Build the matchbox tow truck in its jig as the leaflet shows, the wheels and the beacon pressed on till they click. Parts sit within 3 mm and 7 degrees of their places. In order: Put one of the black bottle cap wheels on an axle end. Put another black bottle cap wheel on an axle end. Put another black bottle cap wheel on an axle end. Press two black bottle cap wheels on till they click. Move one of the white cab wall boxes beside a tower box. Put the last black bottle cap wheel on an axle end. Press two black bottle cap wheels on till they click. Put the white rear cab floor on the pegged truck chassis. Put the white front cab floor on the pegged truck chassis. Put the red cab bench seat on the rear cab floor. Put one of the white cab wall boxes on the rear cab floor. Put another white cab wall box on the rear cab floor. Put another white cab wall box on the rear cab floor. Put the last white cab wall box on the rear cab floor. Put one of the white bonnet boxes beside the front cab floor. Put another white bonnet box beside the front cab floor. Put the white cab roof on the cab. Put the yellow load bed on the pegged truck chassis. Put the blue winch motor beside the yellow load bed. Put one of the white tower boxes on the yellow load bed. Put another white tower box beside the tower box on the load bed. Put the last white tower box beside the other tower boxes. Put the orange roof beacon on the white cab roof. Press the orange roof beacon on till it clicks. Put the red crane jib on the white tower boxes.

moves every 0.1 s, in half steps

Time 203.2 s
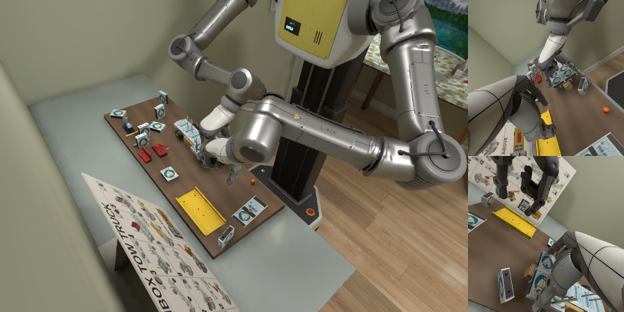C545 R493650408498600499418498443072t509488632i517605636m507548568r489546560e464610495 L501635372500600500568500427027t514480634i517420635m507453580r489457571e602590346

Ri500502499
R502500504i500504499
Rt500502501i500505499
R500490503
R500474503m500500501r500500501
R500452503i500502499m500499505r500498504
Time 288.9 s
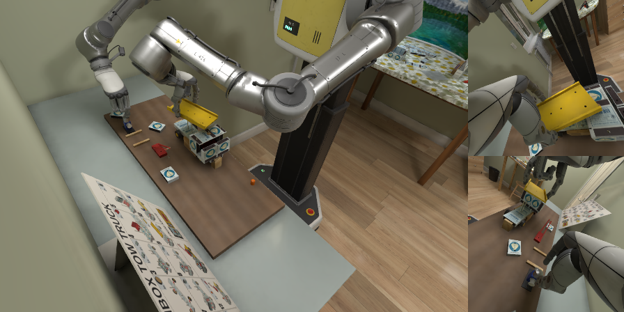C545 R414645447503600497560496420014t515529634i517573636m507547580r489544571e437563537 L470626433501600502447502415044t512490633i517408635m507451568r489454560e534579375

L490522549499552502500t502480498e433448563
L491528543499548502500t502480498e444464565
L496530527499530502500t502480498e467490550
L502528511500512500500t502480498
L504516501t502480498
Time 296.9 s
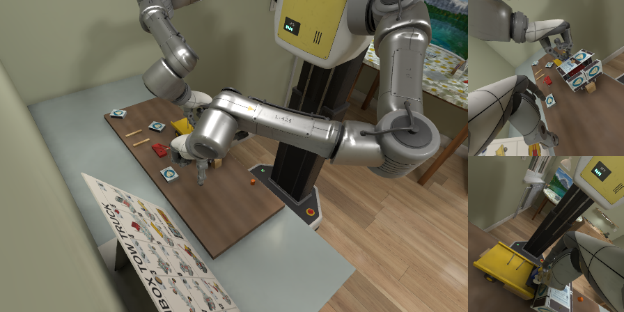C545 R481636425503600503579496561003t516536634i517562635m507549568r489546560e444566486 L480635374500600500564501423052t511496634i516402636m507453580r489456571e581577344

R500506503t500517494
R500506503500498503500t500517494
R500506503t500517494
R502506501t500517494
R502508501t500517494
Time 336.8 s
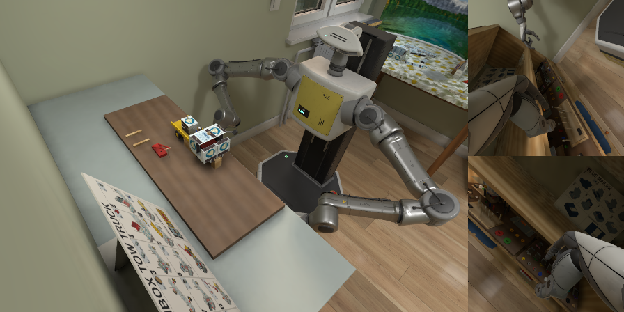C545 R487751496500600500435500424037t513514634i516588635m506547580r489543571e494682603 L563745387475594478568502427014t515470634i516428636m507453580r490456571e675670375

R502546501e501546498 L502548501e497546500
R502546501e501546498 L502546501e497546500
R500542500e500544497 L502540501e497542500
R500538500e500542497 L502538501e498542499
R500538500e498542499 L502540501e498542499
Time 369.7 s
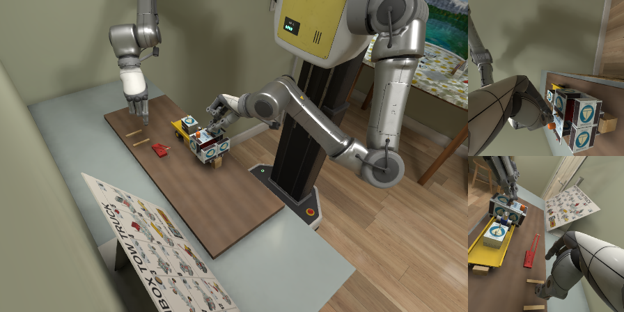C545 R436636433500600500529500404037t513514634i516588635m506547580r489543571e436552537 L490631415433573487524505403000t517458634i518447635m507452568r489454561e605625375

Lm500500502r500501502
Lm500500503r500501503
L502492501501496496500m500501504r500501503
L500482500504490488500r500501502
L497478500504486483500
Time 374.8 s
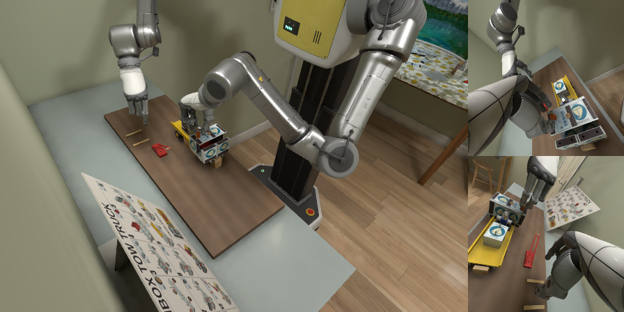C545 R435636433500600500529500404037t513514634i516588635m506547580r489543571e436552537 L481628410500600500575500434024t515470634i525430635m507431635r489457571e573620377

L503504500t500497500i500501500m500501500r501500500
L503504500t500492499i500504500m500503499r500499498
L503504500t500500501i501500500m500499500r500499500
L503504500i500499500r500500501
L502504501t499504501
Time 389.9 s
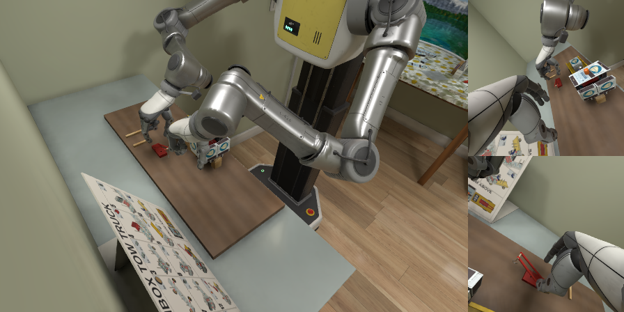C545 R448646418498600498419497441023t514523634i517579635m507547580r489543571e448597521 L480623374500600501576501435060t512487634i525411636m507411636r489457571e576608363

R502506501
R502528501499500502500
R502548501
R502556501e514522498
R502550501e512518497
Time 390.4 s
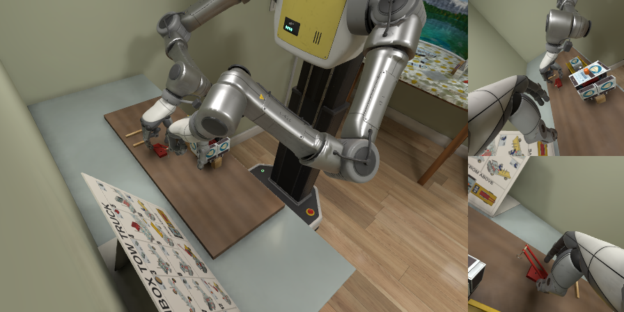C545 R448655418497600498419497441023t514523634i517579635m507547580r489543571e451601522 L480623374500600501576501435060t512487634i525411636m507411636r489457571e576608363

R502536501e511514498
R503524502
R503512502
hold
hold
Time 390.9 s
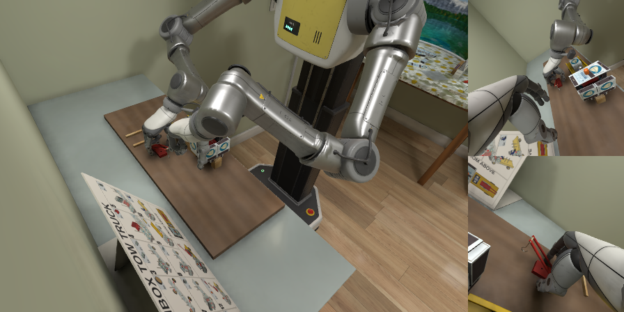C545 R448661418497600498419496441023t514524634i517579635m507547580r489543571e453603522 L480623374500600501576501435060t512487634i525411636m507411636r489457571e576608364

R501502498i500501500
R501502498500502500500t501504500i500498500
Ri500497500
hold
Rt501505500i500497500
Rt501505500i500497500
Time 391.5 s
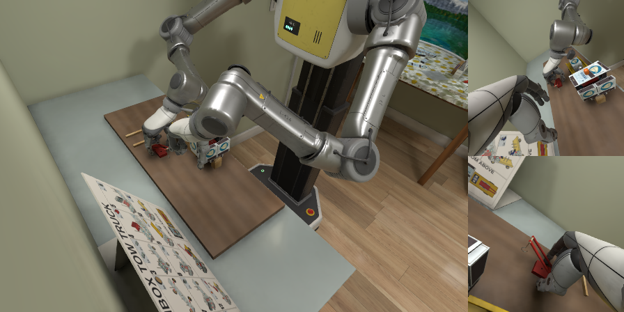C545 R448661418498600498419497442022t514524634i517576635m507547580r489543571e453603521 L480623374500600501576501435060t512487634i525411636m507411636r489457571e576608364

Rt501506500i500496500
hold
Rt501507499i499496500
Rt501508499i499496500
Ri500496500
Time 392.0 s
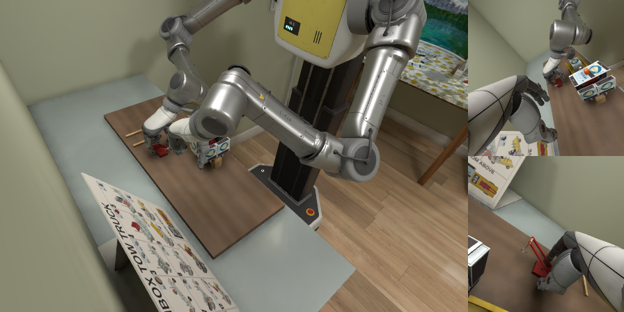C545 R448660418498600498419497442017t514525635i516571636m507547580r489543571e453603521 L480623374500600501576501435060t512487634i525411636m507411636r489457571e576608364

R502500501499500502500i500495500
R502486501499494502500t501507499
R502468501499486502500t501504499
R503460502500470500500t502510497i502488496m500500498r500500498
R505462506500454500500t503517495i503481493m500500496r500500497e467448528
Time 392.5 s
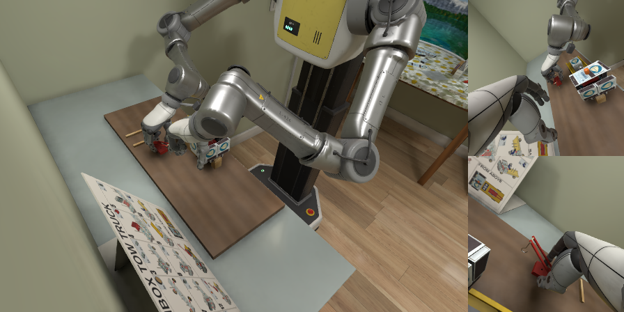C545 R448656418497600498426497433013t515529634i516569636m507547580r489543571e450599524 L479623374500600501576501435060t512487634i525411636m507411636r489457571e576608364

R507466507500446500500t502520494i504479492r500500497e465440532
R505470506498446499500t501521494m500500497r500500497e467438528
R505472506498444499500t502521494m500500497r500500497
R505470506498444499500t501521494m500500497r500500497
R509472509500444497500t502521494m500500497r500500497
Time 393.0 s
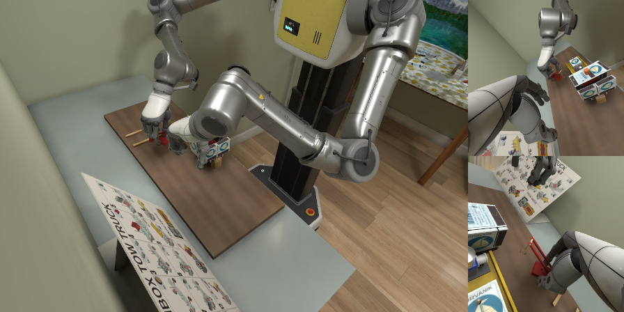C545 R450648419498600497468496405012t515529634i518567635m507547574r489543566e442583531 L479623374500600501576501435060t512487634i525411636m507411636r489457571e576608363

R511472508501444498500t502521494m500500497r500501497
R511472508501444498500t502521494m500500497r500501497
R510472510501444498500t502521494m500500497
R510474510500446497500t502521494m500500497r500501498
R513474509500446497500t502521494m500501497e482384453
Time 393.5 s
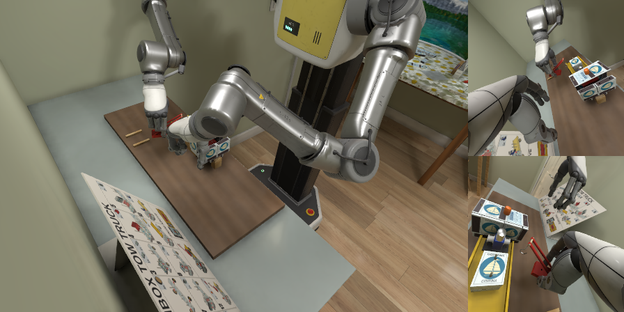C545 R452642422500600497519497402012t515529634i518567635m507547570r489545562e436561529 L479623374500600501576501435060t512487634i525411636m507411636r489457571e576608363

R513474512501444498500t502521494r500501499e488376435
R511476513502446501500t502521494m500501499r499502499e496406440 Le497498500
R513476512502446501500t502521494
R521476512501444498500t502521494
R522478513502444497500t502521494
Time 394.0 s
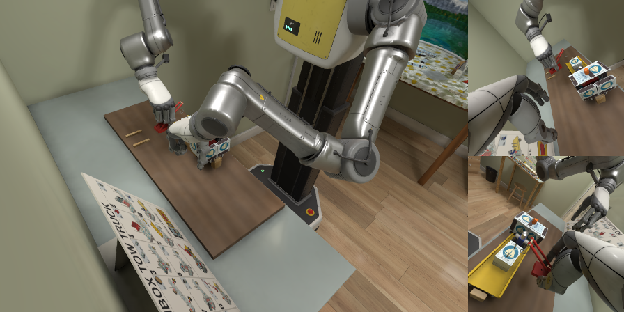C545 R455637425501600497564497423013t515529634i518567635m507548568r488547560e434544521 L480623374500600501576501435060t512487634i525411636m507411636r489457571e576608364

R521480515502444497500t503521494
R520480514501444498500t503521494e501520474
R521482515503442500500t503521494e502514462
R521484515503444500500e503510458
R522486513503444500500
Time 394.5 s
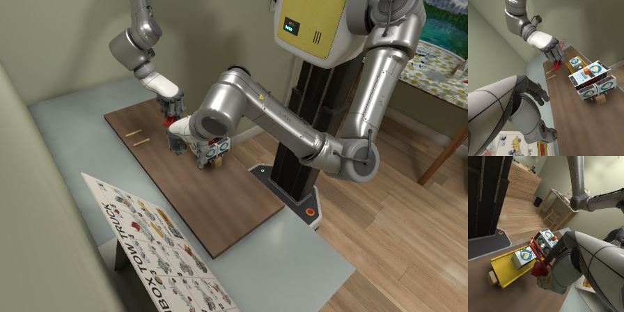C545 R460632429503600498593497465013t515529634i518567635m507548568r488547560e434548515 L480623374500600501576501435060t512487634i525411636m507411636r489457571e576609363

R521486515502444501500
R522488518503444500500
R523490519503444500500e506502457
R524492517500444500500e507500456
R523494516502444501500
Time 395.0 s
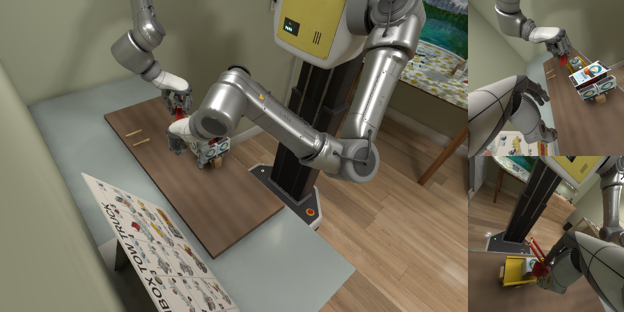C545 R465630433503600499599497515013t515529634i518567635m507549568r488547560e435549506 L480623374500600501576501435060t512487634i525411636m507411636r489457571e576608363

R522496518503444500500
R522500518503444500500
R520506517502446501500e510506458
R516516512502464501500e509508467
R511522508502482501500
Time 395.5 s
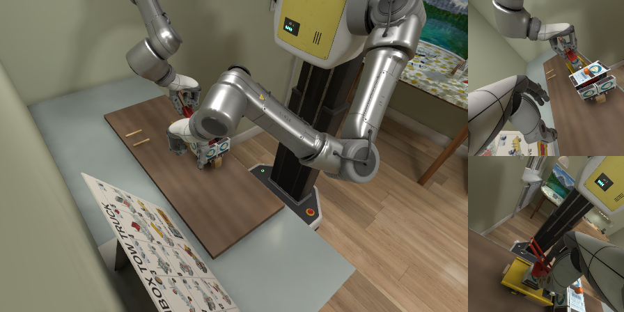C545 R470631437503600501582497557013t515529634i518567635m507549568r488547560e437550498 L480623374500600501576501435060t512487634i525411636m507411636r489457571e576608363

R505516506
hold
hold
hold
R505498503498506499500
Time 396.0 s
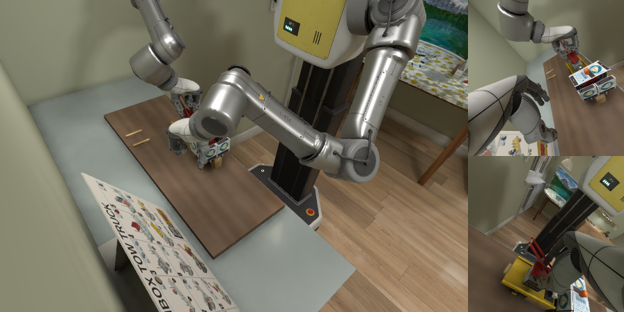C545 R471634437502600502581497559013t515529634i518567635m507549568r488547560e438552497 L480623374500600501576501435060t512487634i525411636m507411636r489457571e576608363

R505500503498510499500
R504502505498508499500
hold
R500502503
R500504500
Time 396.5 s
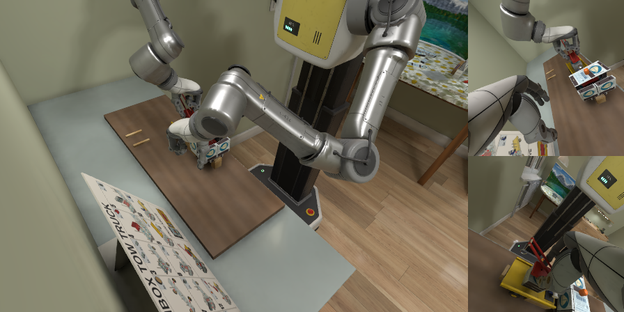C545 R471634438503600501583497555013t515529634i518567635m507549568r488547560e437552499 L480623374500600501576501435060t512487634i525411636m507411636r489457571e576608363

R502506501
R502506501
R502510501
R503512502
R503512502
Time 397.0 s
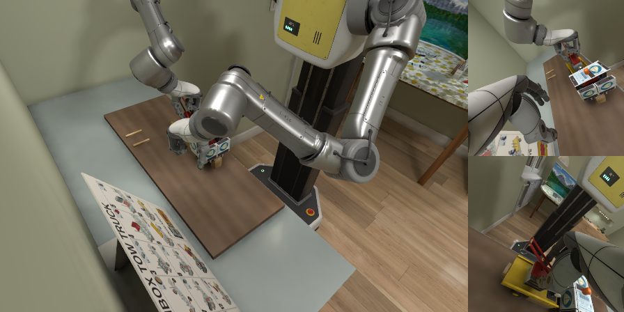C545 R471637438503600501583497555013t515529634i518567635m507549568r488547560e437554499 L480623374500600501576501435060t512487634i525411636m507411636r489457571e576608363

R502510501
R502506501
hold
hold
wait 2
Rt505521494i502482494
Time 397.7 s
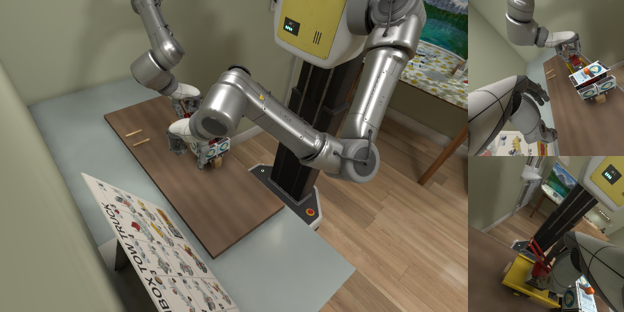C545 R471639438503600501583497555013t515529634i518567635m507549568r488547560e437555498 L480623374500600501576501435060t512487634i525411636m507411636r489457571e576608363

R500500503
hold
hold
hold
R502498501t503511498i501490497
Rt500499500i500499500
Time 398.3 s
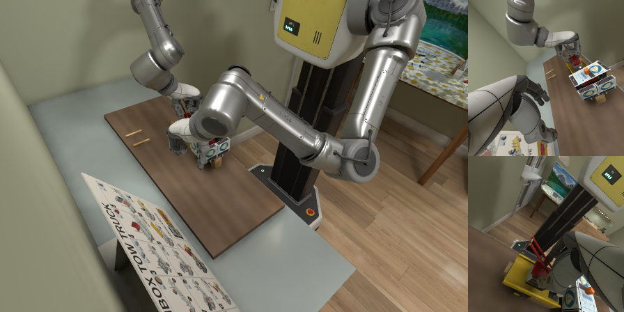C545 R471639438503600501583497555013t515529634i517568635m507549568r488547560e437555499 L480623374500600501576501435060t512487634i525411636m507411636r489457571e576608363

Ri500501500
hold
Rt500500499i500501500
Rt500499500i500501500
Rt499496500i500505500m500500501
R500494503t499492500i500510500m500500502r500498505
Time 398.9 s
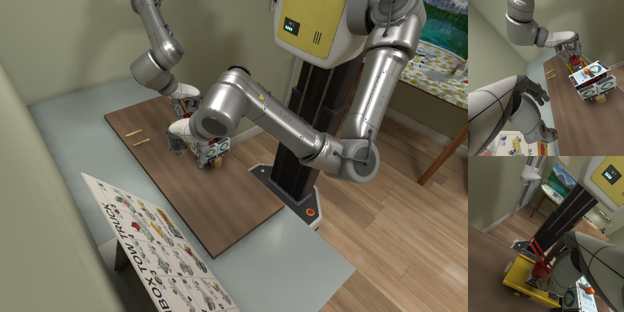C545 R471639438503600501583497555020t514525634i517572636m507549568r488547560e437555499 L480623374500600501576501435060t512487634i525411636m507411636r489457571e576608363

R500482503t499491500i500512500m500499506r500499505
R497464500t498490500i499512500m500500506r500499506
R487442498t499492500i500510500m500500507r501499506e497466500
R475426494i500506500m500500506e497456500
R455422487500500503500t500499500m500499505r500498504e498454496
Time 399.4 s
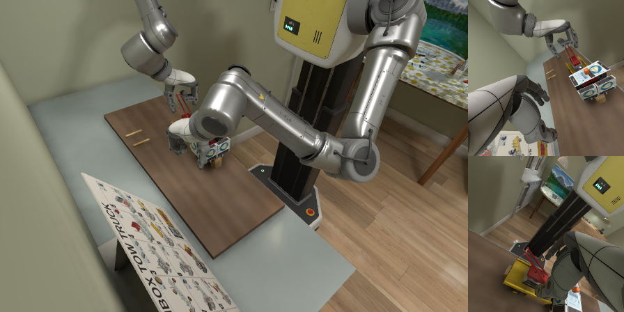C545 R466625437503600500583497555039t512513634i516588636m507548578r489544570e437548500 L480623374500600501576501435060t512487634i525411636m507411636r489457571e576608364

R436428484500500503500r500499502e501462488
R422438479e504472481
R416452477500500503500e507480476
R415470478
R419486479
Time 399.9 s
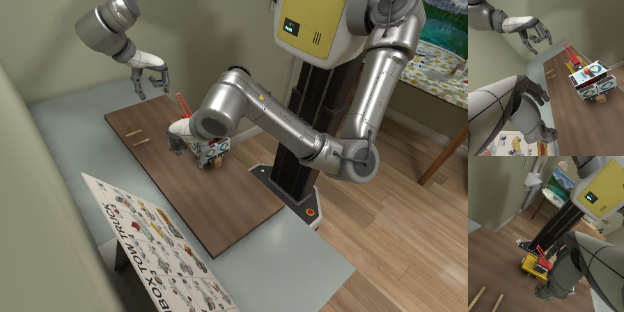C545 R444612431502600500584498555038t512513634i516588636m507547580r489544571e437541497 L480623374500600501576501435060t512487634i525411636m507411636r489457571e576609363

R434502482499500504500
R454514489
R478512497
hold
hold
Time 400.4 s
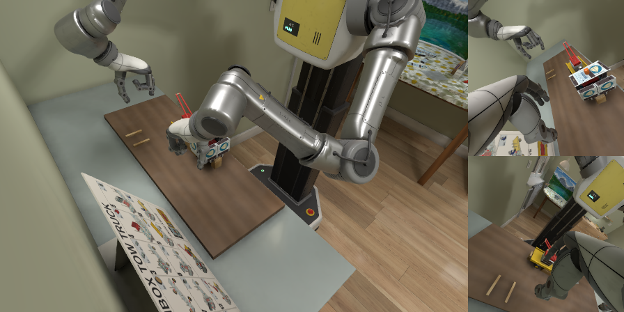C545 R436614429500600500584500555038t512513634i516588636m507547580r489544571e439543492 L480623374500600501576501435060t512487634i525411636m507411636r489457571e576609363

hold
hold
hold
hold
hold
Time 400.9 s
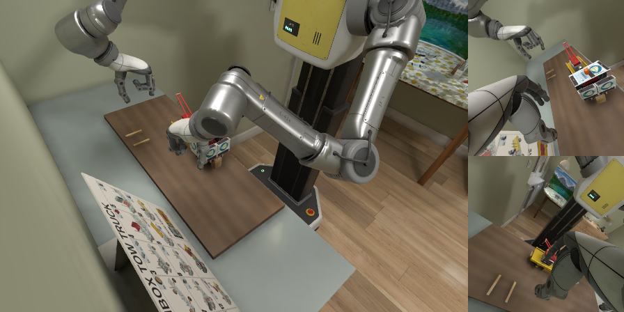C545 R436614429500600500583500555038t512513634i516588636m507547580r489544571e439543492 L480623374500600501576501435060t512487634i525411636m507411636r489457571e576609363

R502498501
hold
hold
hold
hold
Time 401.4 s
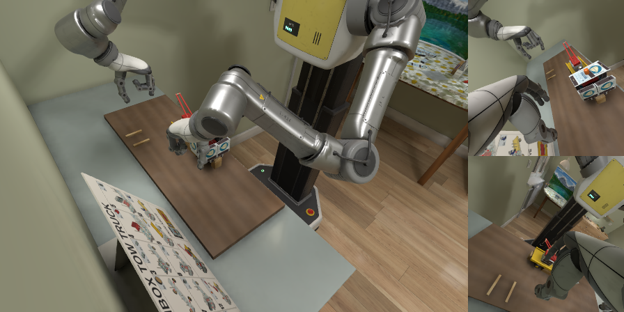C545 R436614429500600500583500555038t512513634i516588636m507547580r489544571e439543492 L480623374500600501576501435060t512487634i525411636m507411636r489457571e576609363

done
